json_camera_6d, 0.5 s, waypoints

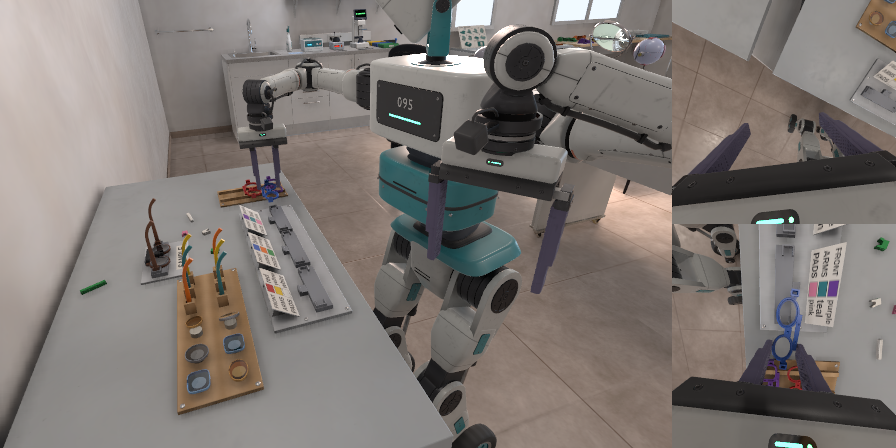R -197 -118 1174, 3 88 48, -97 14 -19, 44. L 198 54 542, 3 88 48, -81 -26 53, 128. Base. Camera 534, -3 -88 -48
{"right": {"position": [-0.197, -0.118, 1.174], "rotation": [0.231, 0.461, -0.857, -0.972, 0.141, -0.187], "gripper": 0.044}, "left": {"position": [0.198, 0.054, 0.542], "rotation": [-0.584, 0.406, -0.703, -0.811, -0.256, 0.526], "gripper": 0.128}, "base": [0.000, 0.000, 0.000]}

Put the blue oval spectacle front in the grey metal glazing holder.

{"right": {"position": [-0.133, -0.024, 1.031], "rotation": [0.318, 0.444, -0.838, -0.947, 0.185, -0.261], "gripper": 0.043}, "left": {"position": [0.199, 0.054, 0.542], "rotation": [-0.584, 0.405, -0.703, -0.811, -0.258, 0.525], "gripper": 0.128}, "base": [0.000, 0.000, 0.002]}
